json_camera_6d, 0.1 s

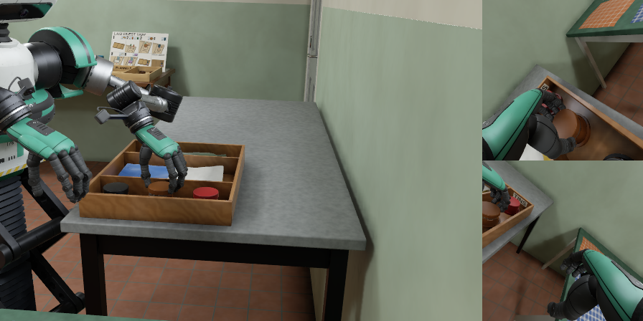R -326 53 871, -2 95 32, 100 5 -9, 63, tips 15 8 125, 21 86 126, 3 86 125, -12 86 122, -27 88 109. L -190 57 1137, -3 95 31, -90 -16 40, 52, tips 15 -15 124, 21 -82 125, 4 -83 125, -13 -75 122, -27 -78 109. Base. Camera 1325, 3 -95 -32
{"right": {"position": [-0.326, 0.053, 0.871], "rotation": [0.098, -0.314, 0.944, 0.995, 0.050, -0.086], "gripper": 0.063, "thumb": [0.015, 0.008, 0.125], "index": [0.021, 0.086, 0.126], "middle": [0.003, 0.086, 0.125], "ring": [-0.012, 0.086, 0.122], "little": [-0.027, 0.088, 0.109]}, "left": {"position": [-0.190, 0.057, 1.137], "rotation": [-0.430, 0.268, -0.862, -0.902, -0.164, 0.399], "gripper": 0.052, "thumb": [0.015, -0.015, 0.124], "index": [0.021, -0.082, 0.125], "middle": [0.004, -0.083, 0.125], "ring": [-0.013, -0.075, 0.122], "little": [-0.027, -0.078, 0.109]}, "base": [0.000, 0.000, 0.000]}

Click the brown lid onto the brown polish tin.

{"right": {"position": [-0.326, 0.053, 0.871], "rotation": [0.096, -0.313, 0.945, 0.995, 0.050, -0.084], "gripper": 0.063, "thumb": [0.015, 0.007, 0.125], "index": [0.021, 0.086, 0.126], "middle": [0.003, 0.086, 0.125], "ring": [-0.012, 0.085, 0.122], "little": [-0.027, 0.087, 0.109]}, "left": {"position": [-0.191, 0.057, 1.137], "rotation": [-0.430, 0.260, -0.865, -0.902, -0.165, 0.399], "gripper": 0.037, "thumb": [0.017, -0.047, 0.116], "index": [0.020, -0.061, 0.121], "middle": [0.004, -0.071, 0.122], "ring": [-0.013, -0.075, 0.122], "little": [-0.027, -0.078, 0.109]}, "base": [0.000, 0.000, -0.001]}
